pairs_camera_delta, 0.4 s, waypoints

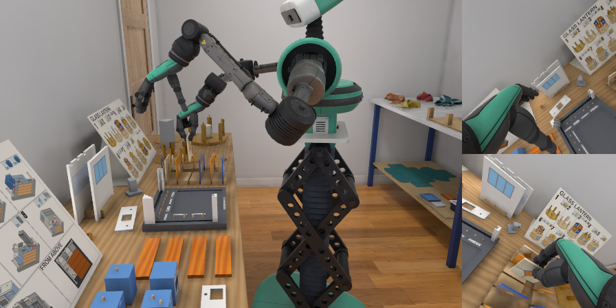R -157 -61 1364, 1 96 29, -100 -1 5, 0, tips 15 39 124, 24 52 126, 6 54 125, -10 40 61, -21 40 55. L -186 -128 1024, 3 96 29, 100 0 -10, 96, tips 15 12 123, 21 -106 124, 4 -106 125, -13 -107 122, -28 -104 102. Base. Camera 513, -2 -96 -30

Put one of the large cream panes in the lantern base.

R: position x=+0 y=-17 z=-5 rotation rx=+0.1 ry=+0.0 rz=-0.2 thumb thumb_x=+2 thumb_y=+20 thumb_z=-8 index index_x=-3 index_y=-10 index_z=-4 middle middle_x=-1 middle_y=-9 middle_z=-5 ring ring_x=+0 ring_y=+0 ring_z=-3 little little_x=+0 little_y=+0 little_z=-3 | L: position x=+0 y=+0 z=+0 | base forward=+0 left=+0 turn_left=+0.0
